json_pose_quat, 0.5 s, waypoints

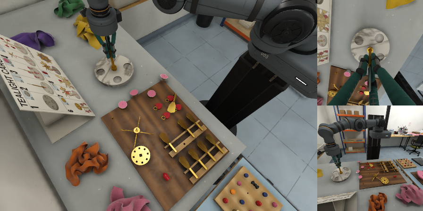R 471 -495 123, 0 0 -100, -51 -86 0, 11. Base. Camera 703 23 700, -35 -29 -89, -75 66 8
{"arm": {"position": [0.471, -0.495, 0.123], "rotation": [0.002, -0.965, 0.263, -0.002], "gripper": 0.011}, "base": [0.000, 0.000, 0.000]}

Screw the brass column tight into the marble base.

{"arm": {"position": [0.471, -0.496, 0.124], "rotation": [0.001, -0.820, 0.572, -0.001], "gripper": 0.000}}
